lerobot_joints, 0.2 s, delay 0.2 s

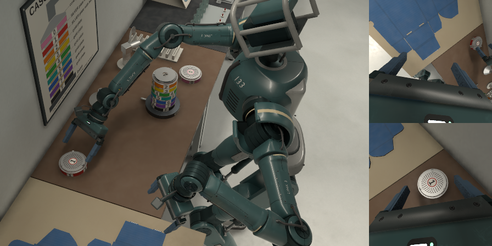R joints 98 -10 -143 54 -23 11 -25, 637 121 834, 45 55 -71, 77 -64 0, 110. L joints 121 105 -95 123 -86 93 -132, 335 447 1014, 36 -8 -93, 45 -86 25, 110. Torso joints 336. Base. Camera 344 1127 2141, -4 -67 -74, -100 -3 9
{"right_j1.pos": 98.3, "right_j2.pos": -10.1, "right_j3.pos": -143.1, "right_j4.pos": 53.7, "right_j5.pos": -22.6, "right_j6.pos": 11.4, "right_j7.pos": -25.0, "right_grip.pos": 100, "left_j1.pos": 120.9, "left_j2.pos": 105.4, "left_j3.pos": -95.1, "left_j4.pos": 122.6, "left_j5.pos": -85.7, "left_j6.pos": 93.3, "left_j7.pos": -131.8, "left_grip.pos": 100, "t1.pos": 336.4, "forward.pos": 0.0, "left.pos": 0.0, "turn_left.pos": 0.0}

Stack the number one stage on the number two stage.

{"right_j1.pos": 89.2, "right_j2.pos": -12.3, "right_j3.pos": -137.6, "right_j4.pos": 41.1, "right_j5.pos": -32.0, "right_j6.pos": 16.4, "right_j7.pos": -23.6, "right_grip.pos": 100, "left_j1.pos": 121.1, "left_j2.pos": 105.5, "left_j3.pos": -95.4, "left_j4.pos": 122.7, "left_j5.pos": -85.7, "left_j6.pos": 93.4, "left_j7.pos": -131.8, "left_grip.pos": 100, "t1.pos": 336.8, "forward.pos": 0.0, "left.pos": 0.0, "turn_left.pos": 0.0}
